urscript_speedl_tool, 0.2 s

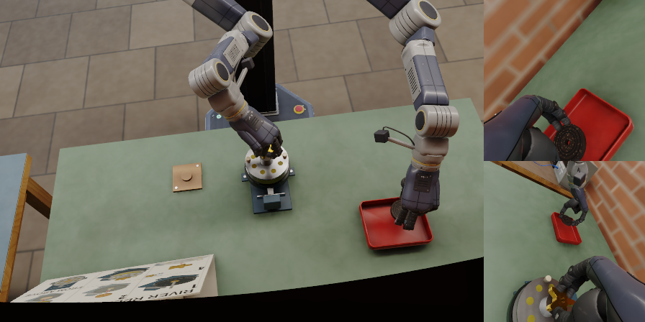R -28 887 539, 0 100 0, 84 0 -54, 16, tips 15 33 123, 24 64 125, 6 64 124, -10 43 56, -22 42 51. L 293 966 397, 0 100 0, 22 0 98, 48, tips 16 -15 124, 24 -78 126, 6 -79 125, -10 -43 56, -22 -42 51. Base. Camera 1023, -8 87 49, 100 9 0

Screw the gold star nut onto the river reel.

speedl(in_tool([-0.003, 0.006, 0.012, 0.00, 0.00, 0.00]), a=5) # right
rq_move(251) # right
set_thumb([0.000, 0.000, 0.000]) # right
set_index([0.000, 0.000, 0.000]) # right
set_middle([0.000, 0.000, 0.000]) # right
set_ring([0.000, 0.000, 0.000]) # right
set_little([0.000, 0.000, 0.000]) # right
speedl(in_tool([0.000, 0.000, 0.000, 0.00, 0.00, 0.00]), a=5) # left
rq_move(168) # left
set_thumb([0.000, 0.000, 0.000]) # left
set_index([0.000, 0.000, 0.000]) # left
set_middle([0.000, 0.000, 0.000]) # left
set_ring([0.000, 0.000, 0.000]) # left
set_little([0.000, 0.000, 0.000]) # left
set_base([0.000, 0.000, 0.00])
